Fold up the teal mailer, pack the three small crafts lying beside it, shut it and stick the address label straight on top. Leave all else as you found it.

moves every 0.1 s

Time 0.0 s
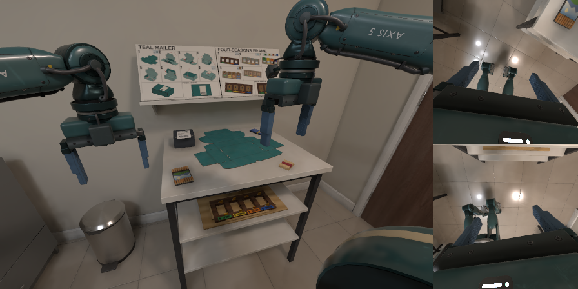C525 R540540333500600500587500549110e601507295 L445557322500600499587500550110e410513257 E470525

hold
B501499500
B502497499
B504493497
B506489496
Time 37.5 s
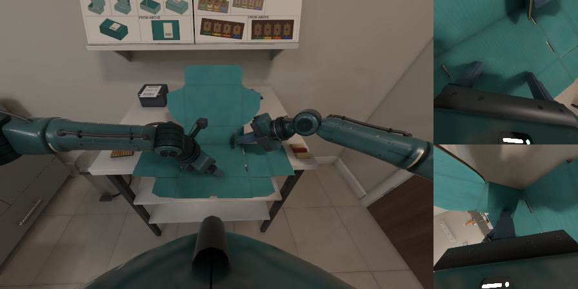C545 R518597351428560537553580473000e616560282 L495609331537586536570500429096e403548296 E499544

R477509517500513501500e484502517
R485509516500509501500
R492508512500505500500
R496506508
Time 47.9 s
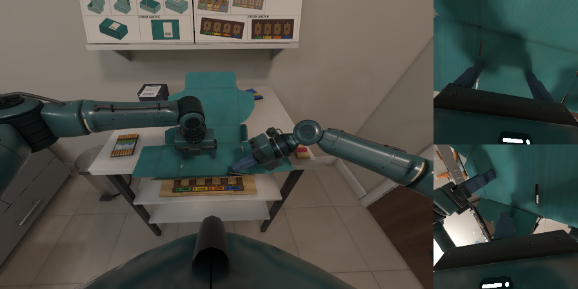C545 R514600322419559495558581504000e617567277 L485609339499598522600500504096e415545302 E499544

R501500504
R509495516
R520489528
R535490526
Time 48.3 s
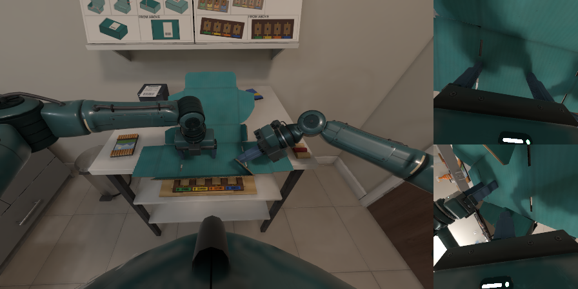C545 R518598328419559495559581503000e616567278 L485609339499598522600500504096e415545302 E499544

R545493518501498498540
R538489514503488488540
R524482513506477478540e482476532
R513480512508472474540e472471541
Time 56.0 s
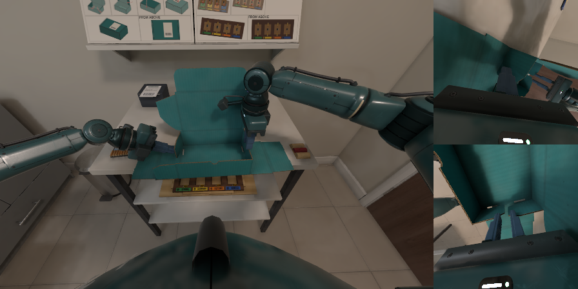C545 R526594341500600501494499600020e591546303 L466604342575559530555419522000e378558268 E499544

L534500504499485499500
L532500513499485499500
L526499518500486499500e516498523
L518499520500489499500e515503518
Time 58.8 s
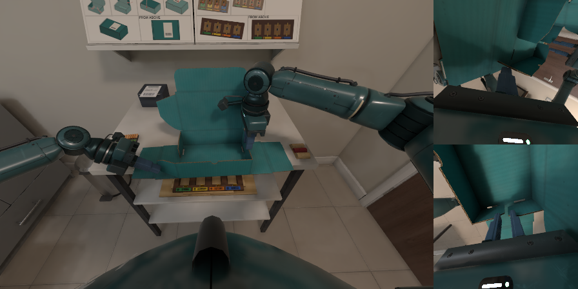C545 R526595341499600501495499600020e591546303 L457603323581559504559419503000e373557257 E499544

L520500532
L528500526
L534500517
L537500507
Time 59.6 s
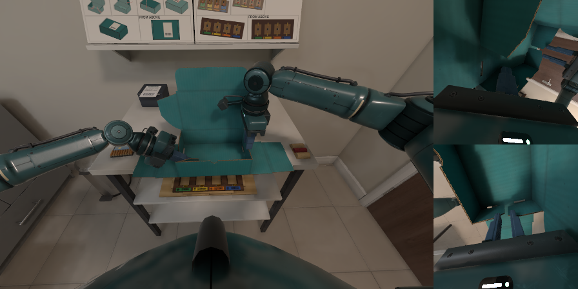C545 R526594341500600501495499600020e591546303 L482603327581559504559419503000e383563274 E499544

L508501488
L504500493
hold
hold
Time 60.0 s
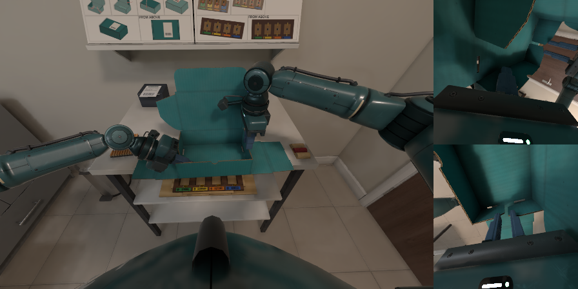C545 R526594341500600501495499600020e591546303 L484603324581559504559419503000e383562273 E499544

hold
L489501514
L476501527
L462501523
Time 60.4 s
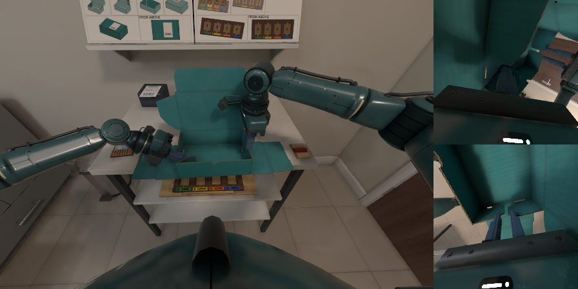C545 R526595341499600501495499600020e591546303 L477603331581559504559419503000e383562273 E499544

L453498512500502502540
L460487503501511513540
L475475498503521524540
L487473499506527528540e517470532
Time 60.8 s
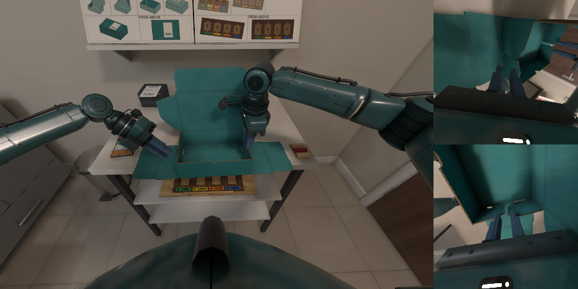C545 R526595341500600501495499600020e591546303 L463598332569572493571431491018e382556274 E499544

L493477500507530527540e524470536
Re500500500 L500481503509532521540
L506484505511535516540
L511488506512536514540
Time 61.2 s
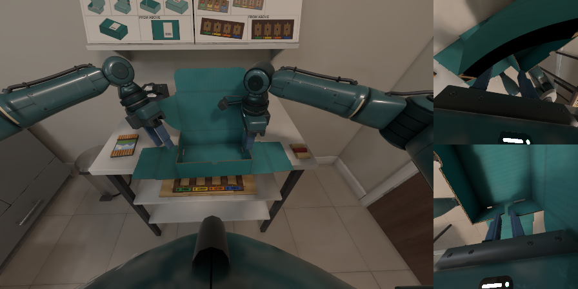C545 R526595341500600501495499600020e591545303 L462589332535591480573460445054e393546288 E499544

L513490507512536514540
L512493506513536513536
L511496505513536512500
L510503504514536509500
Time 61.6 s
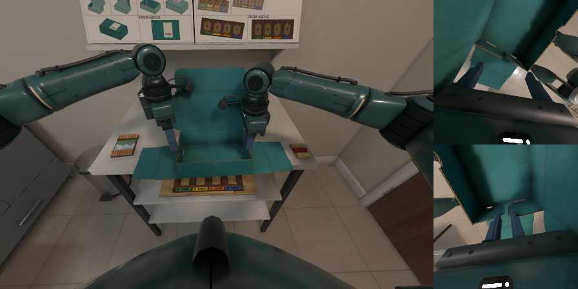C545 R526595341499600501495499600020e591545303 L468585335504599490530489405095e404541297 E499544

L509508503514534505500e504495502
L505507501509521502500e500497500
L502502501
hold
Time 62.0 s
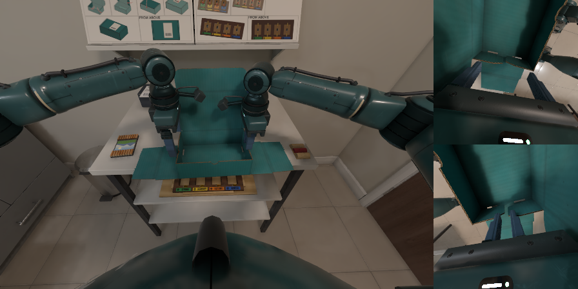C545 R526595341499600501495499600020e591546303 L469588335500600500506500400099e405540297 E499544

L500501501500500500500
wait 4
L500500501
hold
L500500501
hold
hold
L501510499500499500500
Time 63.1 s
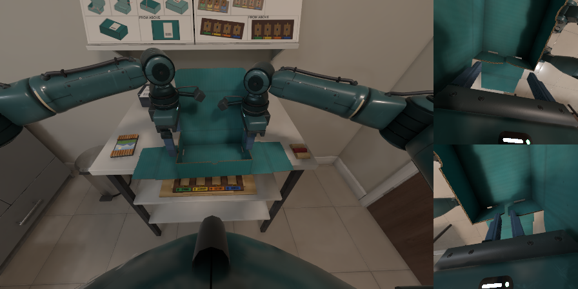C545 R526595341499600501495499600020e591546303 L469588335500600500505500400099e405540297 E499544

L502520497500498500500
L501522498
L500519499
L500514500
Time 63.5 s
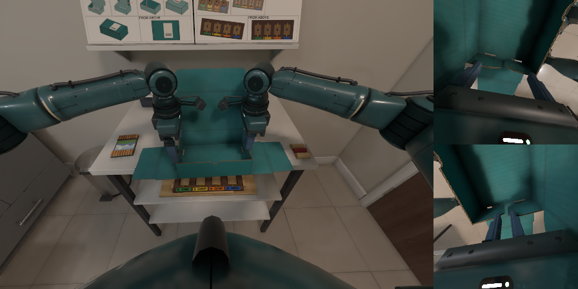C545 R526595341499600501495499600019e591546304 L470594335500600500507500400099e405543298 E499544

hold
hold
hold
R501490501499499499500
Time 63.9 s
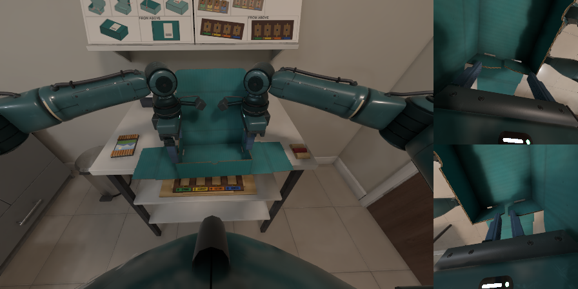C544 R526595341499600501495499600019e591546304 L470594335500600499507499400099e405543298 E499544

R505477500499500501511
R523481493502511511500
R542496484503523520500
R548505479504528525500
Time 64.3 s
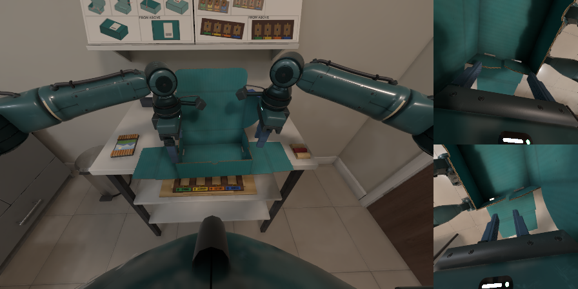C545 R536588338485599505512497599030e606546294 L470594335500600499507499400099e405543297 E499544

R545508477505530526500e568510424 L500513501501500500511
R542514475508528524500 L500513503
R538521473511525522500 L500513506
R531527477513525521500
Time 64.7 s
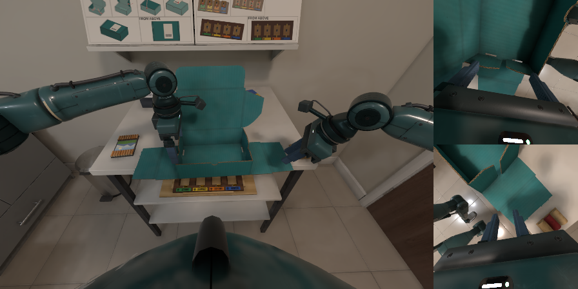C544 R555595327457585529552497585030e632548258 L470594336500600500507500400109e405543298 E499544

R525529482514525521500
R515522489512519516500
R506513496508512509500
R501509501506509504500
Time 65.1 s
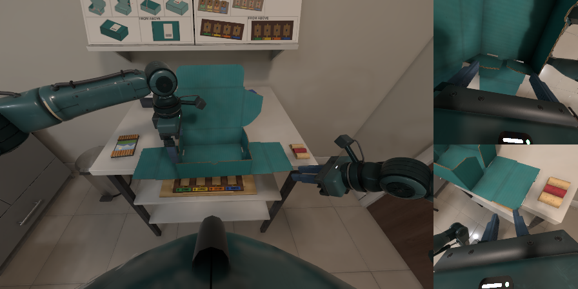C544 R562604320451566556575499566030e636542237 L470594336500600501507501400110e405543298 E499544

R500509502505508503500
R500509502505508504500
R500509502506508503500
R500508502506508503500
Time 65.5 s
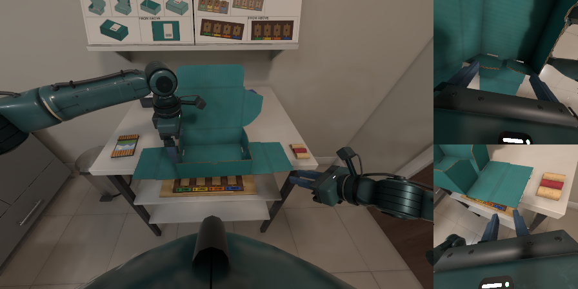C544 R562608320455559567582498557030e636543237 L470594336500600501507501400110e405543298 E499544

R500507502506508504500
R500508503507509504500
R500509505508513505500
R500508506510515505500
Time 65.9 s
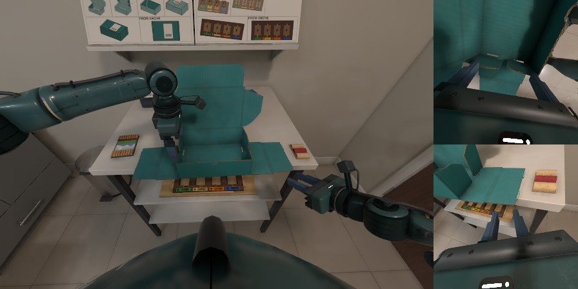C544 R562611320461551577588497547030e635546240 L470594336500600501507501400110e405543298 E499544

R499508505510515505500
R499507510510516505500
R498506522510518504500e488531536
R497504527507516502500
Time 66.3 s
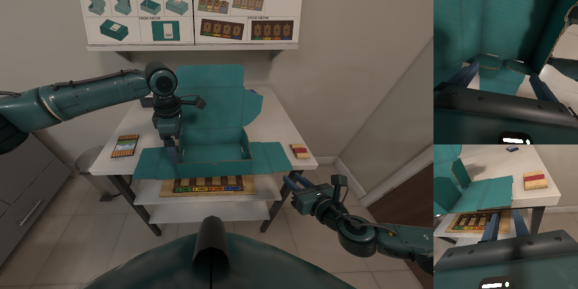C544 R562614324478536591597500523030e632558252 L470594336500600501507501400110e405543298 E499544

R498502517503509500500
hold
hold
hold
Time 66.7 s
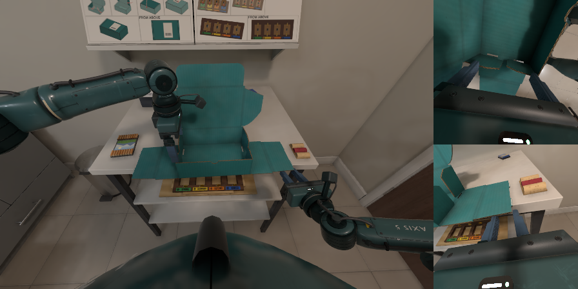C544 R561614329489531594599500512030e630561257 L470593336500600501507501400110e405543298 E499544

R501482501501499500503
R502463503501496501520
R500461507496487502500
R498467510491478503520
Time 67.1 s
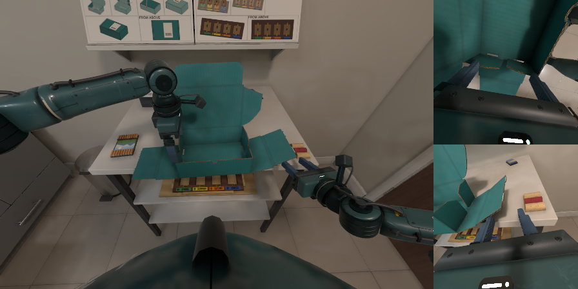C544 R561600331475534591597502526054e633552250 L470593336500600501507501400110e405543298 E499544

R496474509490479504500 L500515501
R494482506492486504500
R492487504493491503500
R492489504493493502500
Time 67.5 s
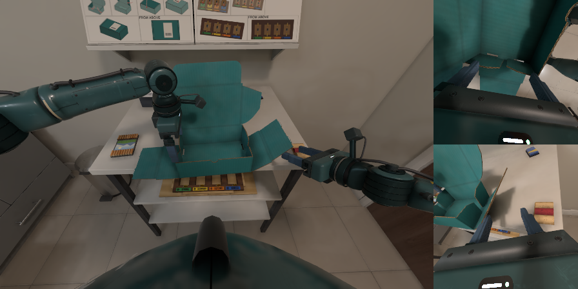C544 R559593332457541580590510543062e635545242 L470593336500600501507501400110e405543298 E499544

R492489504492493502500
R491489504492493503500
R481487505489494504503
R471486507486495506503
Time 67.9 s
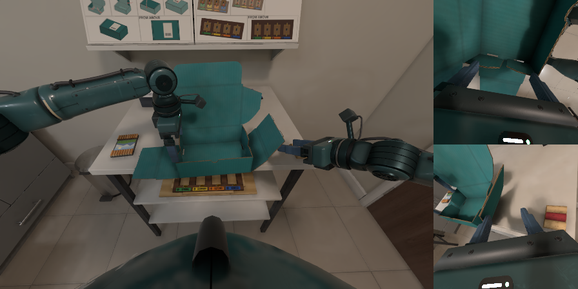C544 R552585334447550568584522550065e635544245 L470593336500600501507501400110e405543298 E499544

R464487509483495507500
R458490512481497507500e488499548
R455496514482498506500
R456504515484497505500
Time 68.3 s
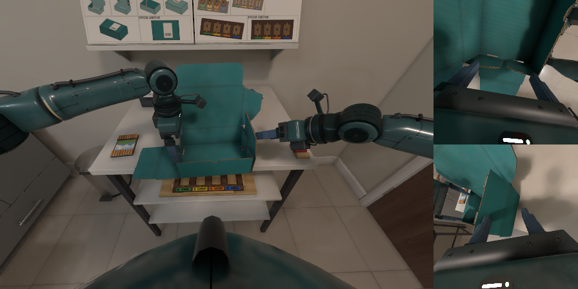C544 R534582339438560551578543546065e629545264 L470593336501600501507501400110e405543298 E499544

R462511515486498503500 L498515499499500501491
R469516515490500499500 L498515497
R476520513494505493500 L498515496
R484522510497511485500
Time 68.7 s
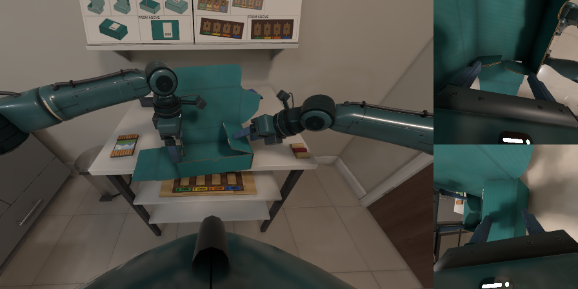C545 R521589344443570544582544537065e619547281 L470593335501600500507500400101e405543298 E499544

R492522508500515479494
R498521506502517476500e466493533
R502519505502517476481 L496513500
R505516504502515479500
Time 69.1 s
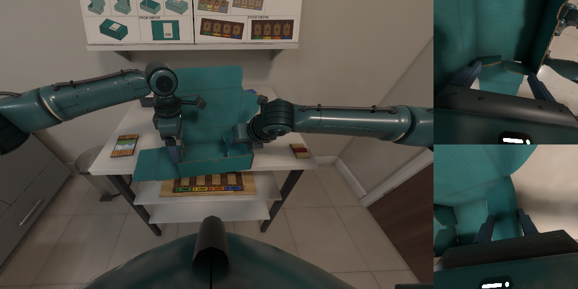C545 R520596346481582554598513515047e604544295 L471594335501600499508499400101e405543298 E499544

R508516502501512482480
R512516501501510483500
R514513502501509486490
R512510501500507490490
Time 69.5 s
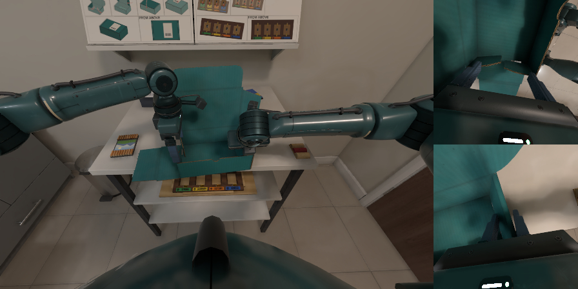C545 R524601346507582557600491501031e594544302 L471594335502600499508499400100e405543298 E499544

R511509501500506492490
R511509502500504494490
R511509503499503497490
R510509503499501499500
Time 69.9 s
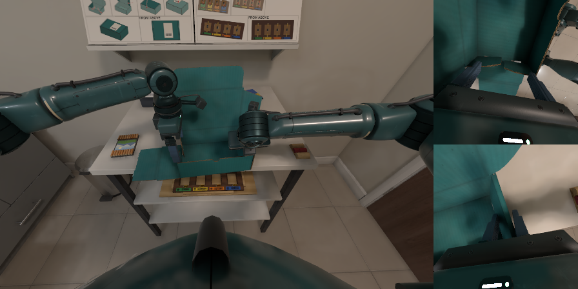C544 R525600346507582557600492500028e594544302 L471594335502600499508499400100e405543298 E499544

R507508503498499500490
R506508502498498503490
R505508502498497504490
R505508502498498502490
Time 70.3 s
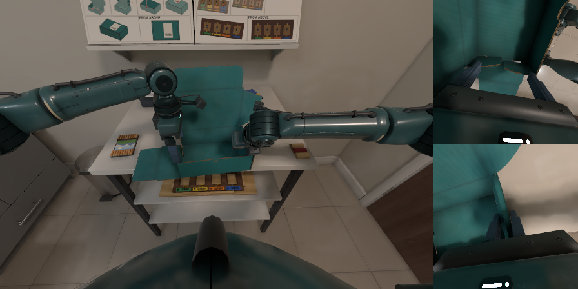C544 R524600346495582557600501507020e599545299 L470594335502600499508499400100e405543298 E499544

R505508502498499500490
R505508502498500498490
R506508502499502496491
R506508502499502496492
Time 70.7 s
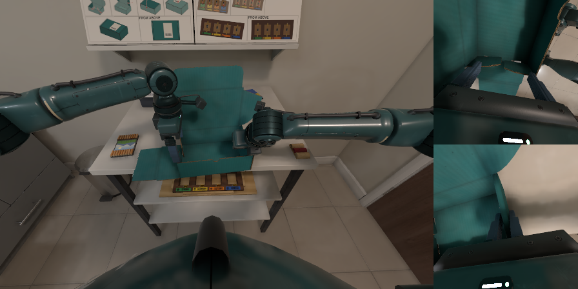C544 R524600346493582557600503509016e600545298 L471594335502600499508499400100e405543298 E499544

R506508502498502496492
R506508502498502496492
hold
R506506502498500498500e502498499
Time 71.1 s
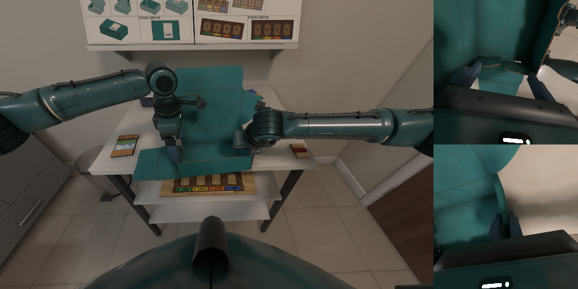C544 R524600346492582557600503509015e601545298 L470594335502600499508499400100e405543298 E499544

R505503501498497503500e510499493
R503502501498496506493e515499490
R502502501498496505494
R502502501499498502494
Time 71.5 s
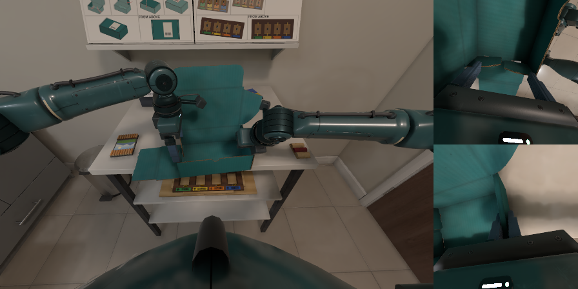C545 R525600346483582555598510514012e605545295 L471593335502600499508499400100e405543298 E499544

R503502501500502497494
R503502502500505494500
R503502502500506493500
R504502502500505493500
